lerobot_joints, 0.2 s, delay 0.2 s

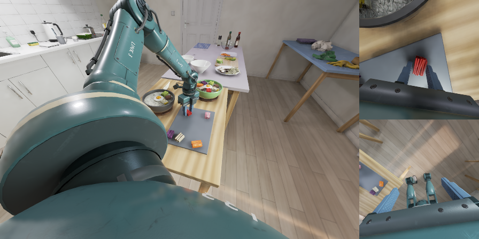R joints 134 23 -103 88 -50 97 -117, 410 -73 350, 0 0 -100, 0 -100 0, 110. L joints -46 134 -1 90 -45 43 91, 437 468 24, 1 -1 -100, 100 4 1, 37. Torso joints 350. Base. Head 53 43. Camera 79 67 463, 44 59 -68, 80 -60 0
{"right_j1.pos": 134.2, "right_j2.pos": 22.6, "right_j3.pos": -102.6, "right_j4.pos": 87.9, "right_j5.pos": -49.8, "right_j6.pos": 97.4, "right_j7.pos": -116.7, "right_grip.pos": 100, "left_j1.pos": -46.0, "left_j2.pos": 134.0, "left_j3.pos": -0.7, "left_j4.pos": 89.9, "left_j5.pos": -44.9, "left_j6.pos": 43.1, "left_j7.pos": 90.9, "left_grip.pos": 33, "t1.pos": 349.8, "forward.pos": 0.0, "left.pos": 0.0, "turn_left.pos": 0.0, "pan.pos": 53.4, "tilt.pos": 43.0}

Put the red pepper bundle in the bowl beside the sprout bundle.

{"right_j1.pos": 134.2, "right_j2.pos": 22.6, "right_j3.pos": -102.6, "right_j4.pos": 87.8, "right_j5.pos": -49.8, "right_j6.pos": 97.4, "right_j7.pos": -116.7, "right_grip.pos": 100, "left_j1.pos": -46.4, "left_j2.pos": 134.0, "left_j3.pos": -0.6, "left_j4.pos": 89.9, "left_j5.pos": -45.0, "left_j6.pos": 42.8, "left_j7.pos": 91.0, "left_grip.pos": 31, "t1.pos": 349.8, "forward.pos": 0.0, "left.pos": -0.1, "turn_left.pos": 0.0, "pan.pos": 53.4, "tilt.pos": 43.0}
